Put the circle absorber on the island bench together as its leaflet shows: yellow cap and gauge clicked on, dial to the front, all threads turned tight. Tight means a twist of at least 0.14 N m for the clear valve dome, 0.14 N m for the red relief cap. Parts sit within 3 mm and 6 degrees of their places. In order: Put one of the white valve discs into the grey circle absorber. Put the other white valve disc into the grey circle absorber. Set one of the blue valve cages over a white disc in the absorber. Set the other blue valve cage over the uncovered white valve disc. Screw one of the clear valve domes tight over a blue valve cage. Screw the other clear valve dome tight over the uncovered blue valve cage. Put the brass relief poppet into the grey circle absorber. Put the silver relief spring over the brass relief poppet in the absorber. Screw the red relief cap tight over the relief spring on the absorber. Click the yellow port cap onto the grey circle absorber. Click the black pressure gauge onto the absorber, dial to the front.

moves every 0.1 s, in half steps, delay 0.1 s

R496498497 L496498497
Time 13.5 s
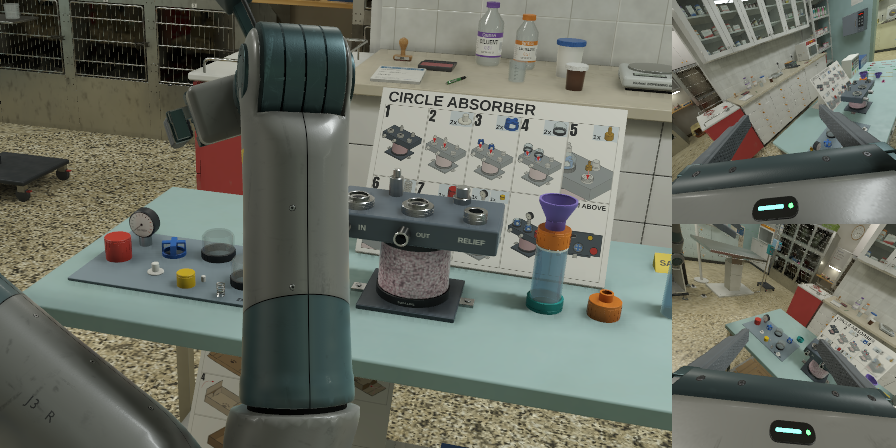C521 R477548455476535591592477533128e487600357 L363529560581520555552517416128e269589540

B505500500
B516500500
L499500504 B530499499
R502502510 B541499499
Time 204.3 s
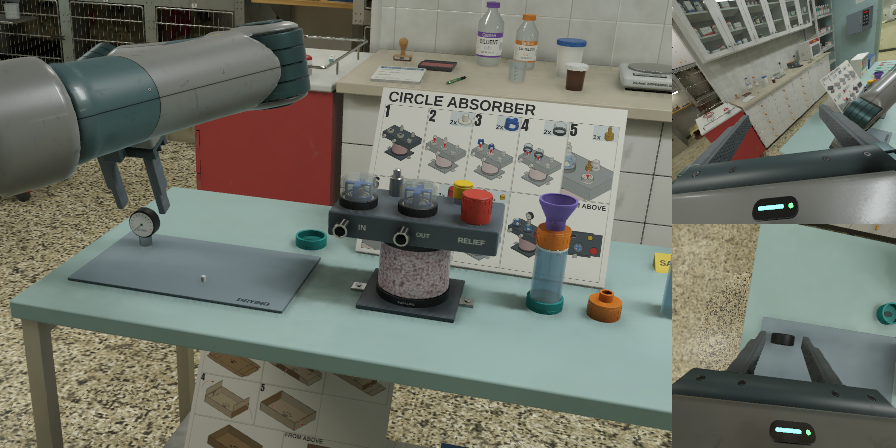C521 R422622578510593536597499474066e479544500 L373529583581520554552517416128e280588562

R500544498
R500538498
R501528496
R501516496
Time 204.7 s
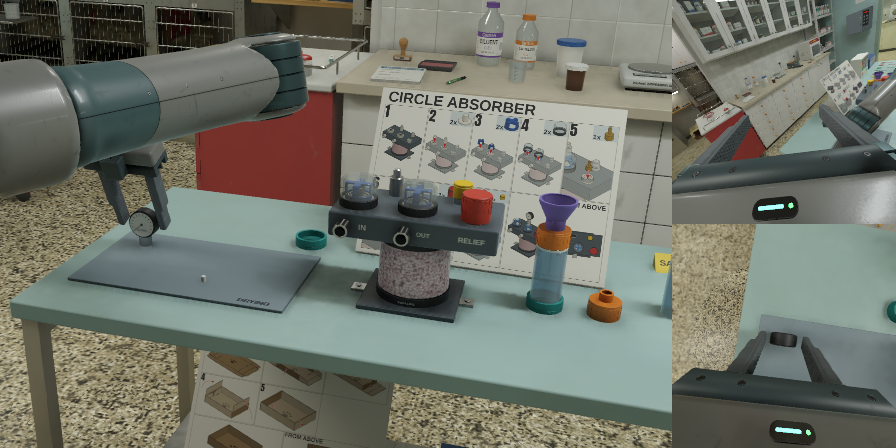C521 R422629578510593536597499474066e479548501 L373529583581520554552517416128e280588562

hold
hold
R500500498500500500471
hold
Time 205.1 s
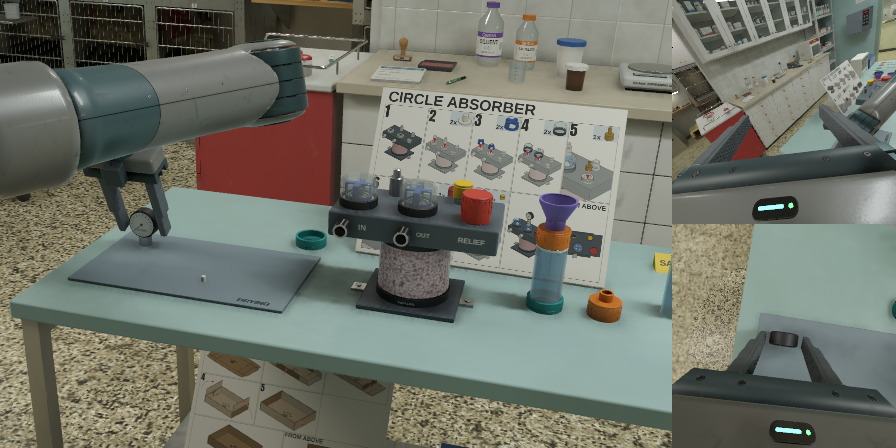C521 R422631578510593536597499474066e479548501 L373529583581520554552517416128e280588562

hold
hold
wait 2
R500476498
R503450496
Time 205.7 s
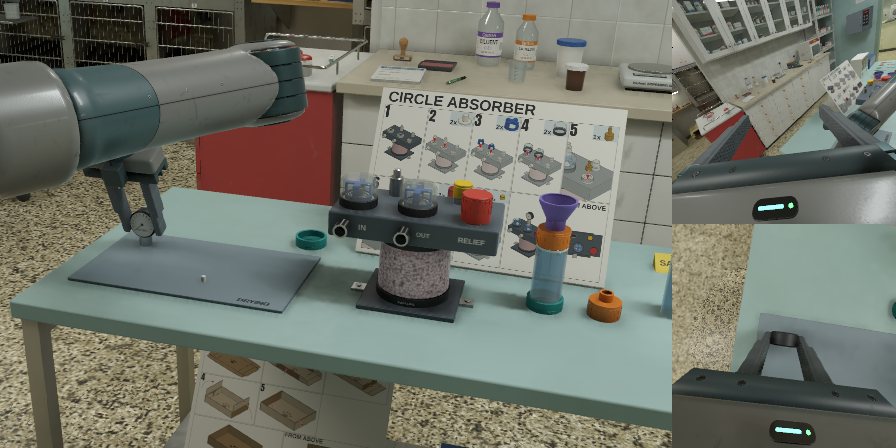C521 R422631578511593536597499474049e479548501 L373529583581520554552517416128e280588562

R509416495
R520392491e517436482
R545382485e534428465
R574388477
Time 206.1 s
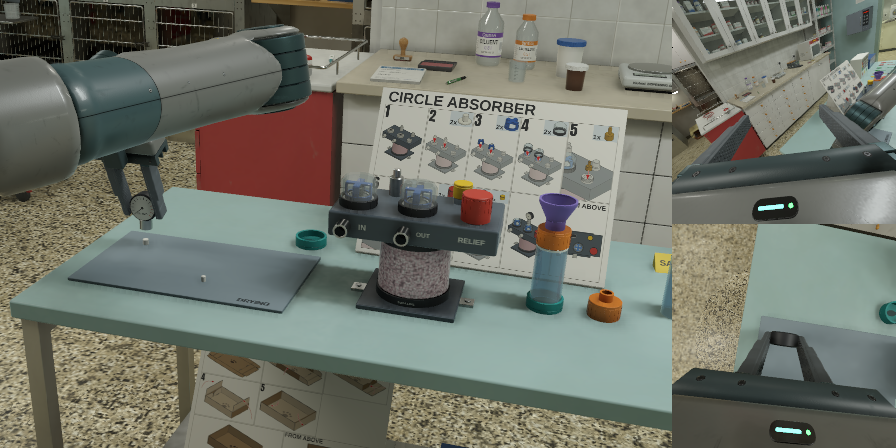C521 R424618578511592537597499474049e481539498 L373529583581520554552517416128e280589562

R602406469
R623426465
R634442460
R638448459e571478408
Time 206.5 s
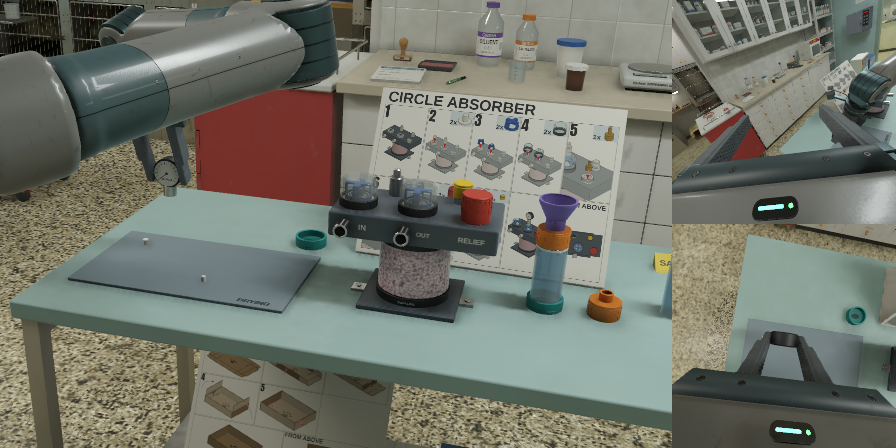C521 R439604573510593537597499474049e493532486 L373529583581520554552517416128e280588563

R638450459500502500500
R638450459
R638450459
R638452459
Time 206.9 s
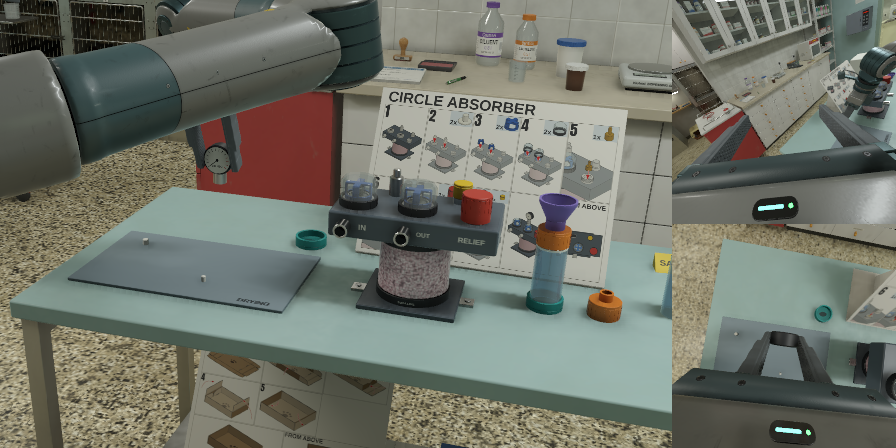C521 R461596567510593536596500474049e503530470 L373529583581520554552517416128e280588562

R638450459
R638452459e537494419
R640450459e530490428
R638450459
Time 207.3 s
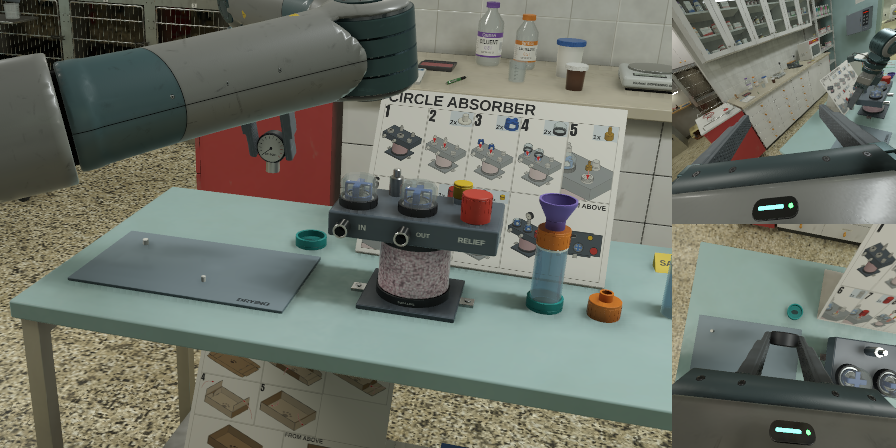C521 R484589561510593536596500474049e510529456 L374529583581520554552517416128e280588562

R638450459
R638452461
R636452461
R634454460
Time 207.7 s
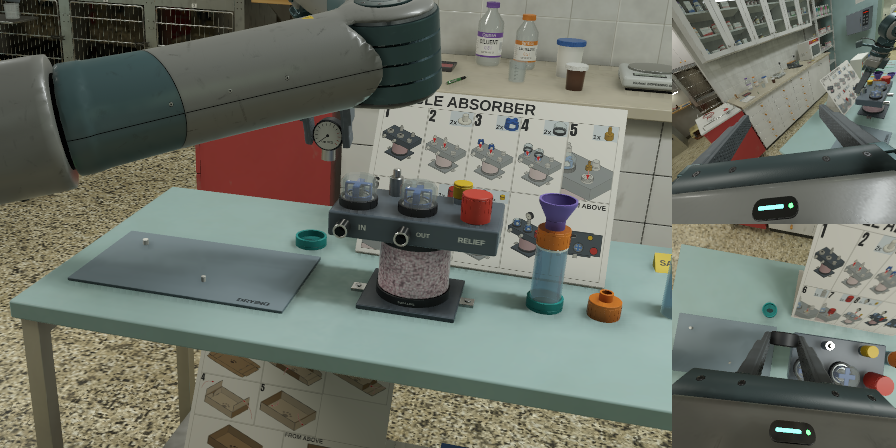C521 R506581555510593536596500474049e514528446 L374529583581520554552517416128e280588562

R617472464
R596492470
R562512481
R532522489
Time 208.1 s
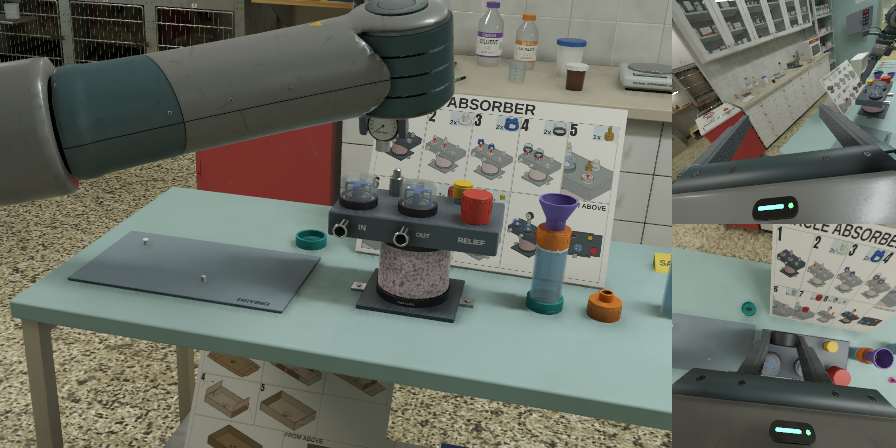C521 R523577551510593536596500474049e515529442 L374529583581520554552517416128e280588562

R511522496e500504498
R500516498e499502504
hold
R498502498
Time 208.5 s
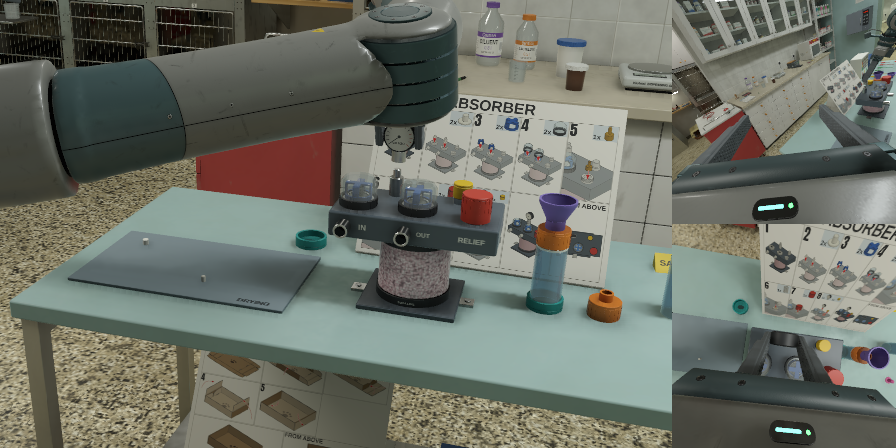C521 R527581550511593536596500473049e515530440 L374529583581520554552517416128e280588562

R498500498
hold
hold
hold
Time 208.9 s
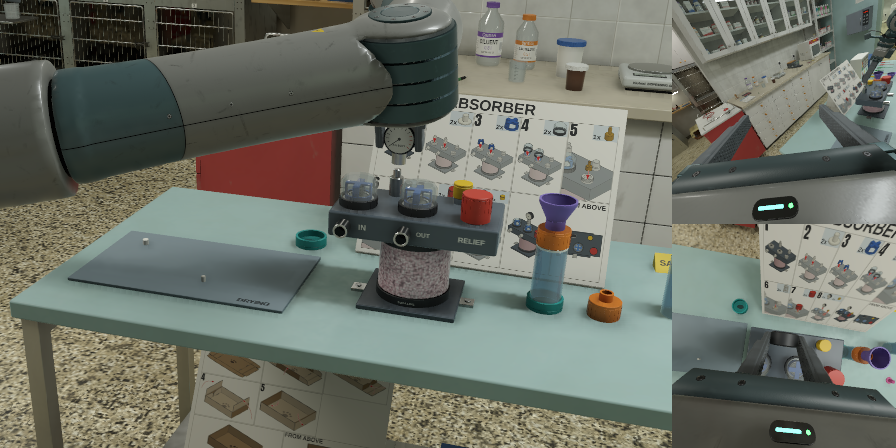C521 R527582550511593536596500473049e515531440 L374529583581520554552517416128e280588562

hold
hold
R494496499
hold
hold
R496496499
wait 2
R496502499
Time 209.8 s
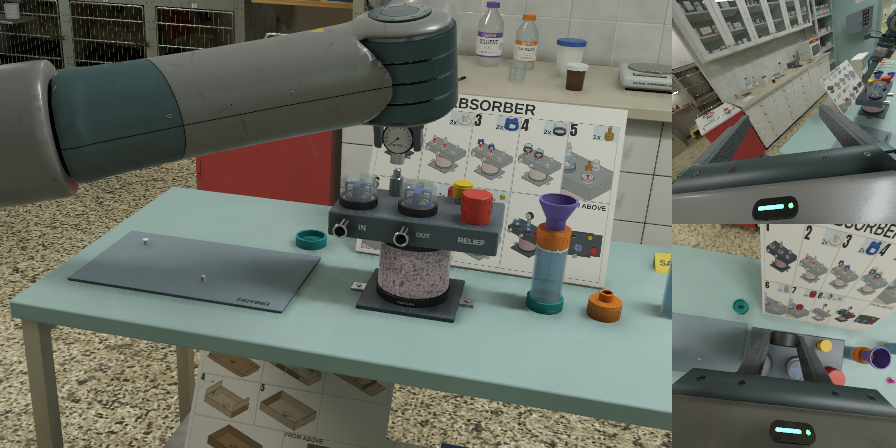C521 R527581550511593536596500473049e515530440 L374529583581520554552517416128e280588562

R496508499
R496516497
R498522498
R498524498
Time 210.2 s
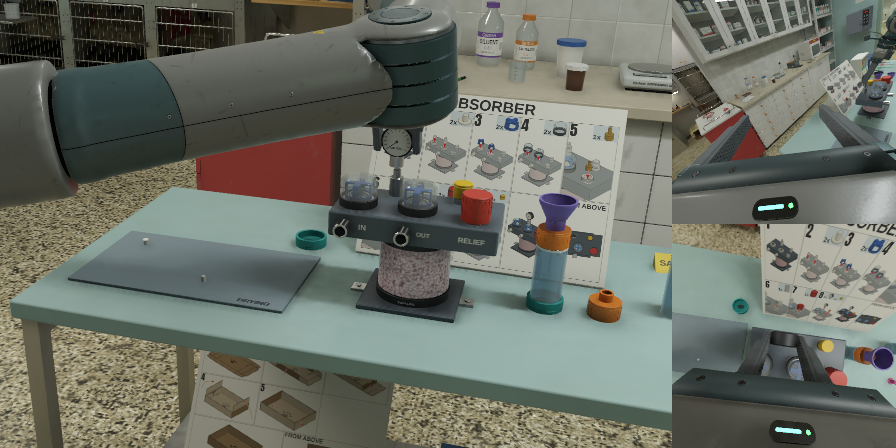C521 R527584550511593536596499473049e516531440 L374529583581520554552517416128e280588562

R498520498
R498520498
hold
hold
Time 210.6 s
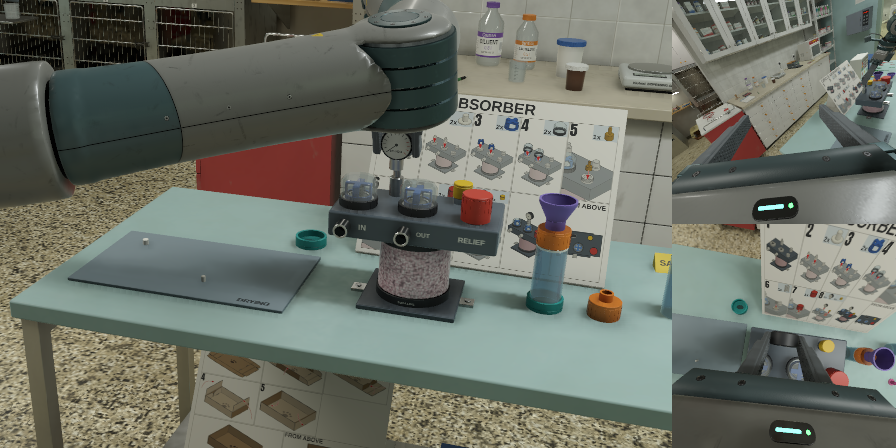C521 R527584550512592538596499473049e516532440 L373529582581520554552517416128e280589562

R500522498
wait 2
R500512498
R500504498
hold
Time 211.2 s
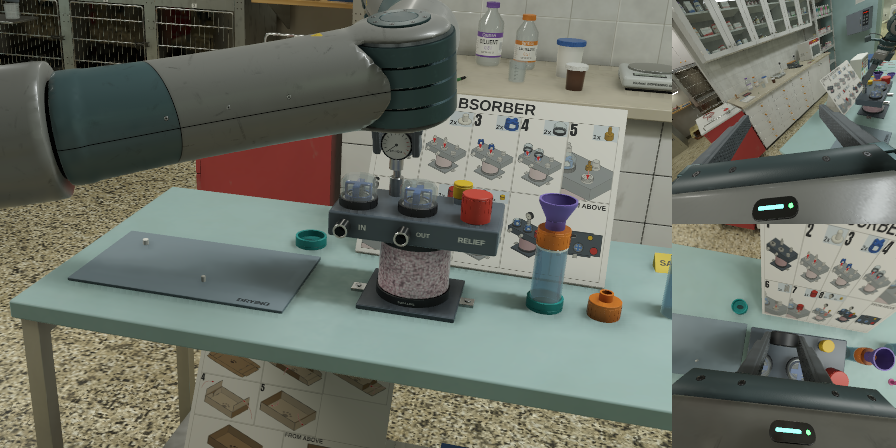C521 R527584550511592537596499473049e516532440 L373529583581520554552517416128e280589562

R500502498
hold
R501502496
hold
R503502496
hold
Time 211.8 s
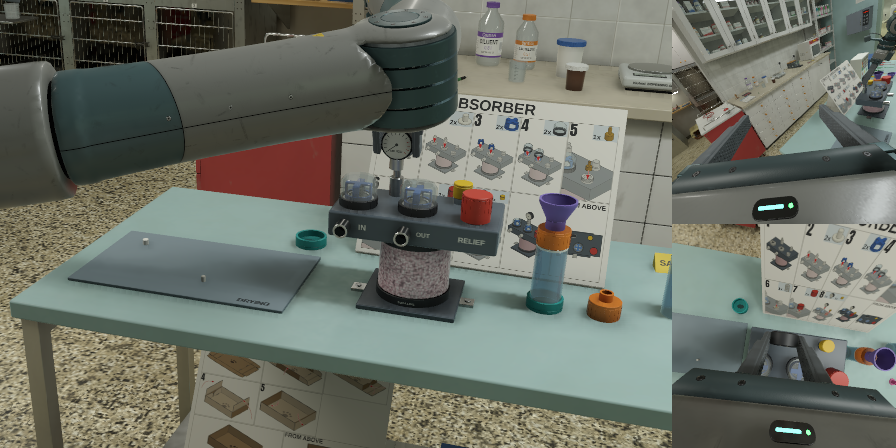C521 R527584550510592537596500473049e516532440 L373529583581520554552517416128e280589562

hold
hold
hold
hold
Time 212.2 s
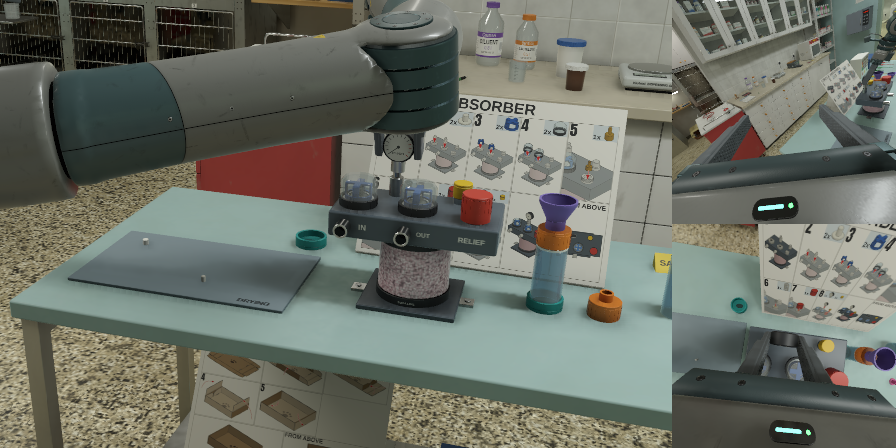C521 R527585550510593536596500473049e516532440 L374529583581520554552517416128e280588562

hold
hold
R496506499
R496514499
R496514499
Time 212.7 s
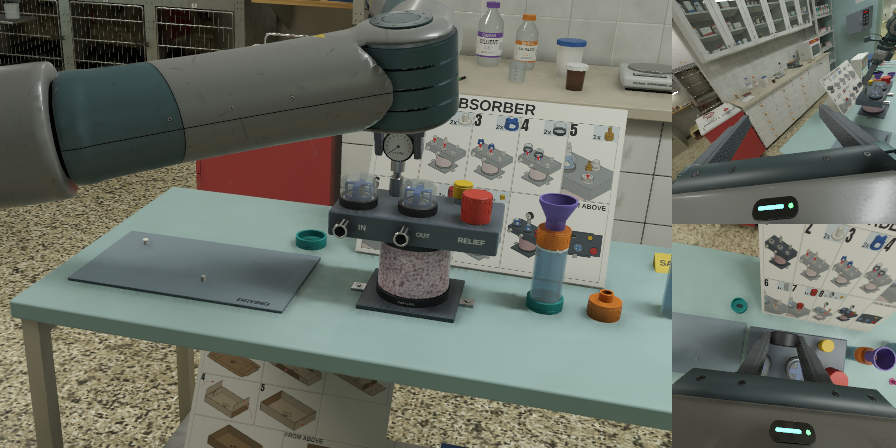C521 R527585550511593536596500473049e516532440 L374529583581520554552517416128e280588562

R498508498
hold
hold
hold
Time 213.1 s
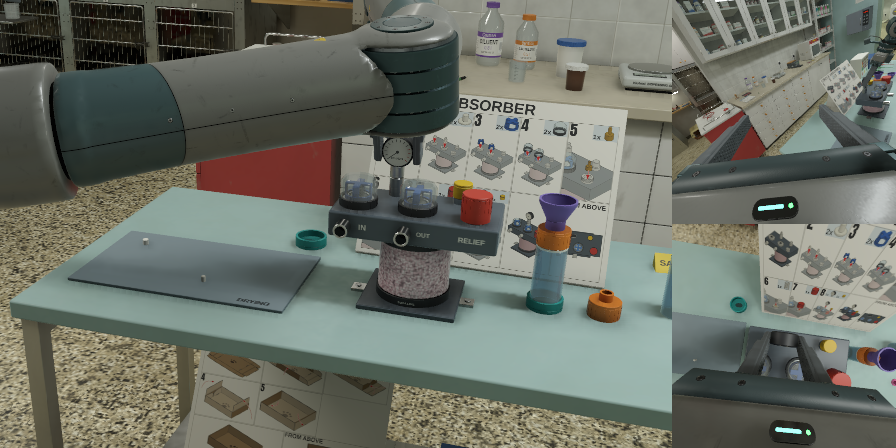C521 R527587550511593536596499473049e516533440 L374529583581520554552517416128e280588562

hold
R498504500
R498510502
R498518502
R497524504
R499528504
R499532504
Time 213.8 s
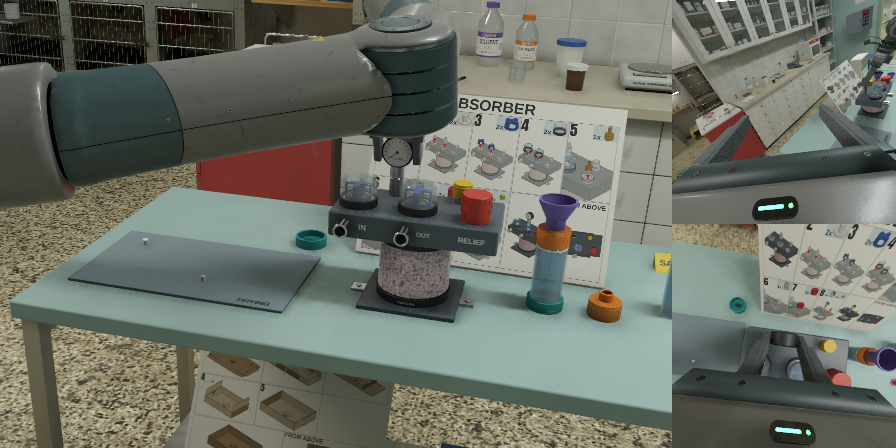C521 R527587550512592537596499473049e516533440 L373529582581520554552517416128e280589562

hold
hold
R500532502
hold
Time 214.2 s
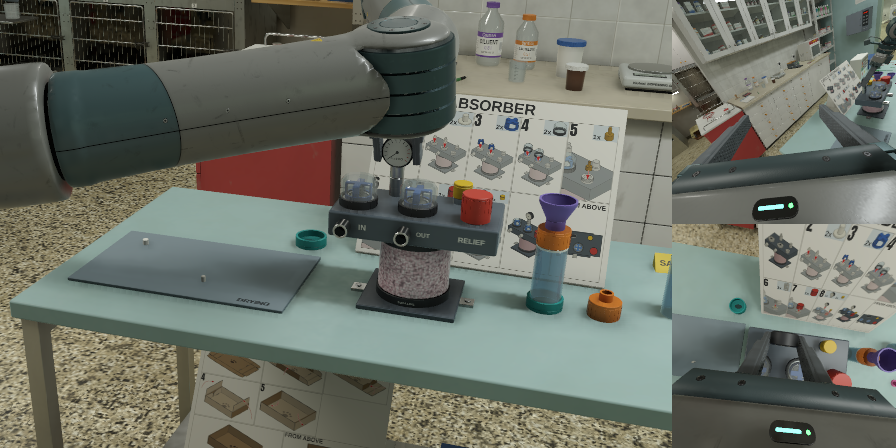C521 R527587550512592538596499473049e516534440 L373529582581520554552517416128e280589562

hold
R498518502
R496508501
R496498499
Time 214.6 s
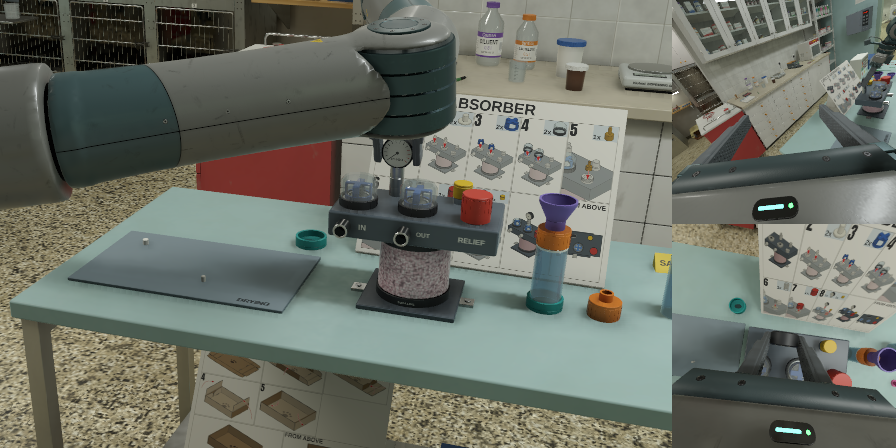C521 R527587550512592538596499473049e516534440 L373529582581520554552517416128e280589562

R496492499
R496490499
hold
hold
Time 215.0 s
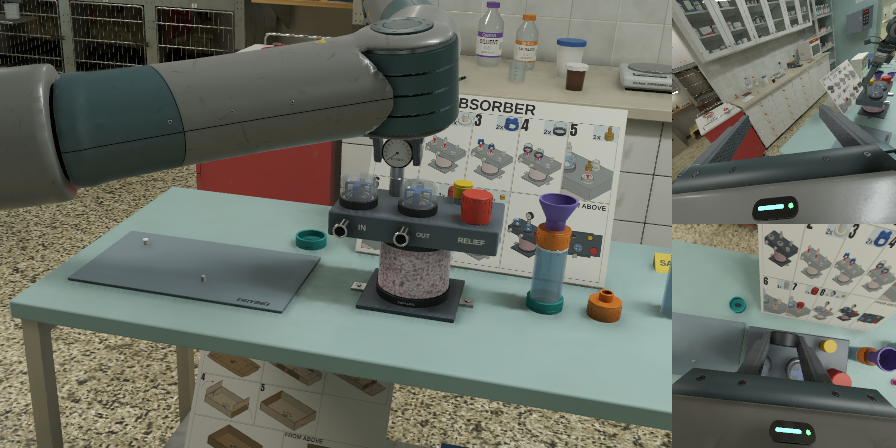C521 R527587550511593536596499473049e516533440 L374529583581520554552517416128e280589562

hold
hold
R496492501500500502513
hold
R496480499
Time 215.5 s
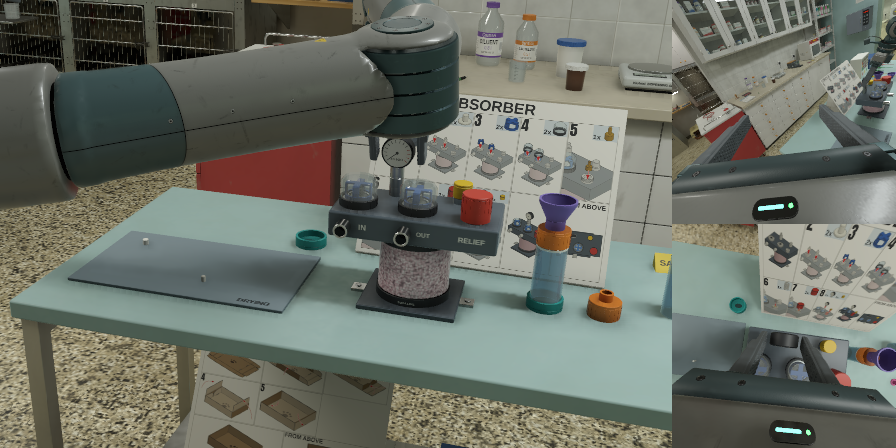C521 R527586550511593536596499473062e516533441 L374529583581520554552517416128e280588562

R496462497
R495434495e493468505
R491416493
R481398481
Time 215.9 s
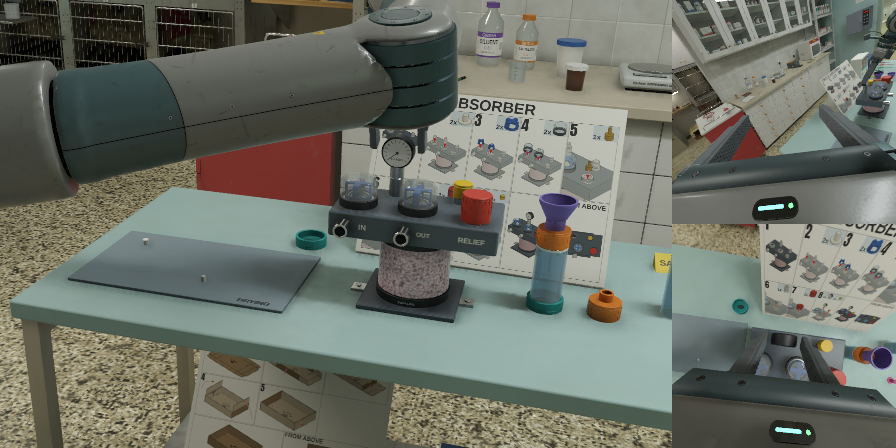C521 R527579550511593536596500473062e515529441 L374529583581520554552517416128e280588562

R470388469
R462380458
R458380455
R462390458
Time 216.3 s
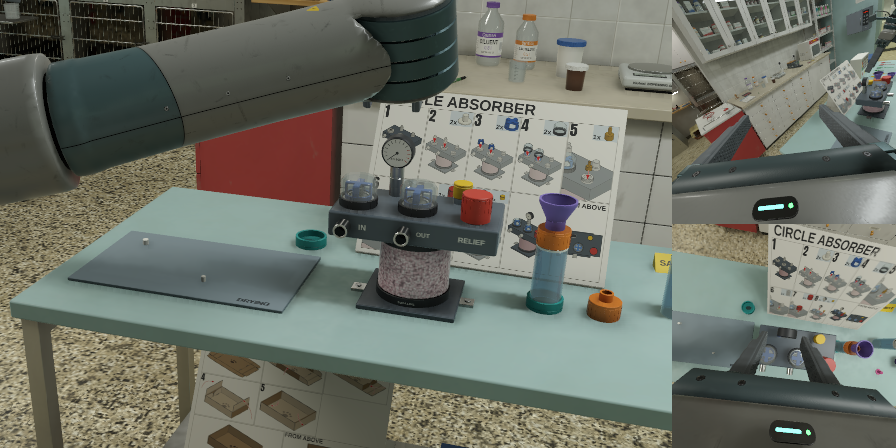C521 R522561544511593536596500473062e514522438 L374529583581520554552517416128e280588562

R467406464
R476428472
R483450481
R488470486
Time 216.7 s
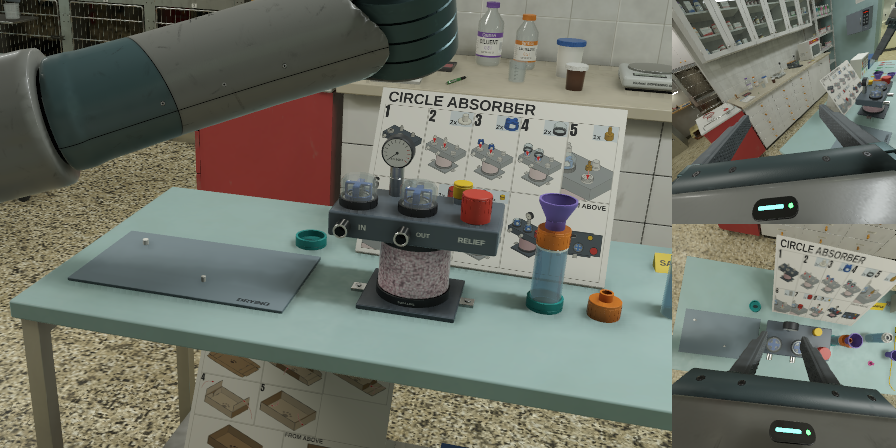C521 R518548539511593536596499473062e513517436 L374529583581520554552517416128e280589562

R491480493
hold
hold
hold
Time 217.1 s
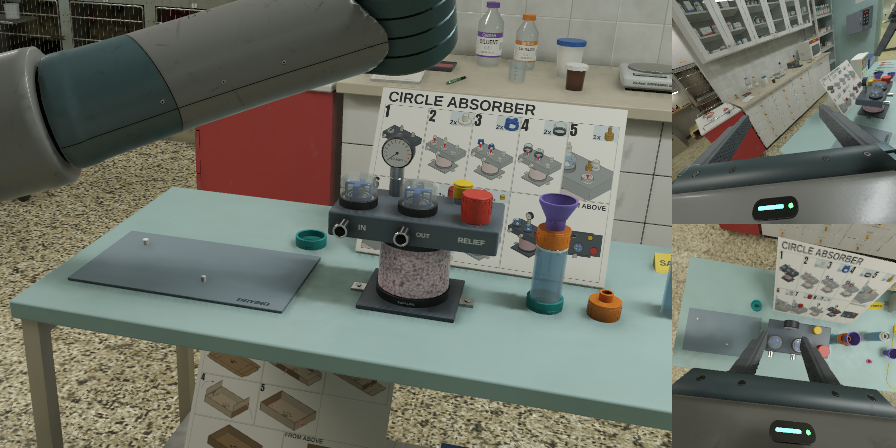C521 R517546539511593536596499473062e513516436 L374529583581520554552517416128e280589562

hold
R498498498
hold
hold
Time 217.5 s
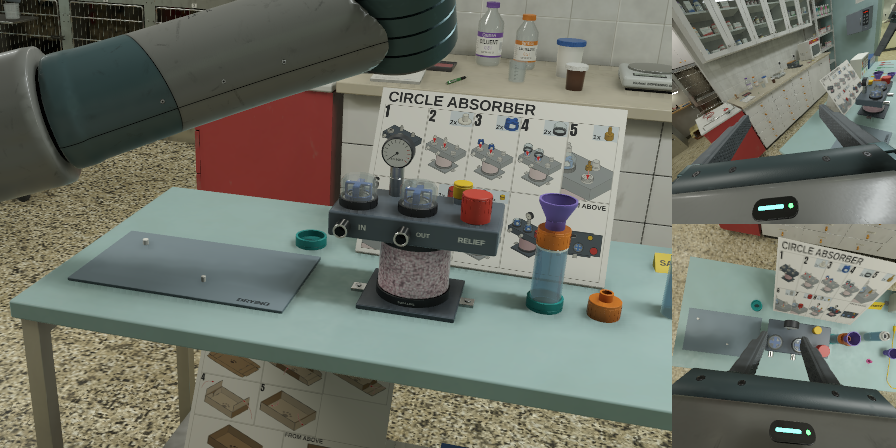C521 R517546539511593536596500473062e513516436 L374529583581520554552517416128e280588562

hold
hold
hold
hold
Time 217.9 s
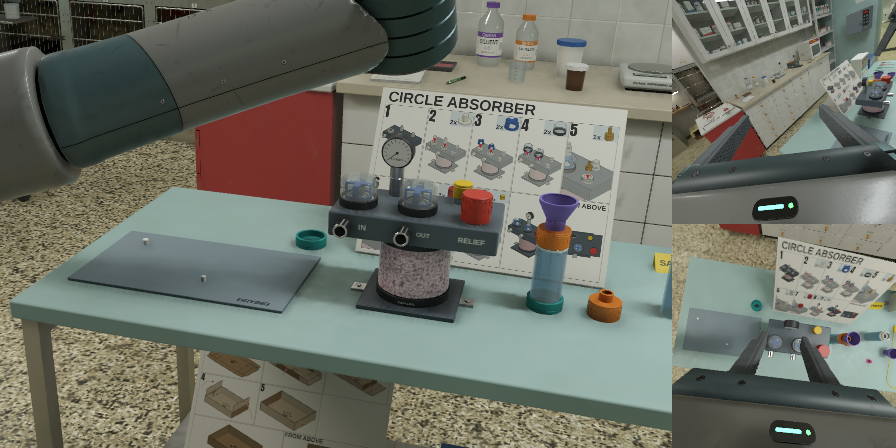C521 R517546539511593536596500473062e513516436 L374529583581520554552517416128e280588562

done
